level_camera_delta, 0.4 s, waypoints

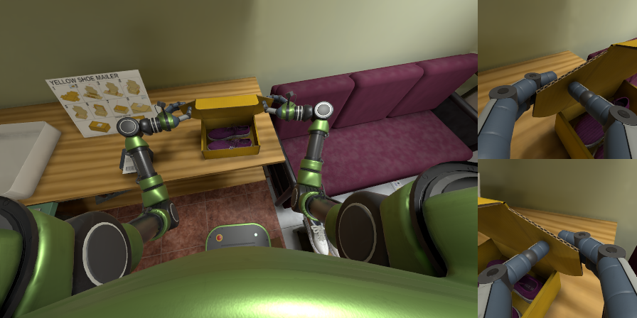R 133 544 573, -62 24 75, 77 0 63, 17, tips 0 -18 145, 12 9 147, -12 22 147. L -240 543 533, 43 24 87, 90 0 -45, 19, tips 0 21 146, 12 -9 147, -12 -21 147. Base. Camera 775, 0 89 45, 100 0 0

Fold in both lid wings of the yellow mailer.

R475505467500525500483t500511496i500490496m500489497 L531505474500476500481t500484493i500511495m500513495 B500500500
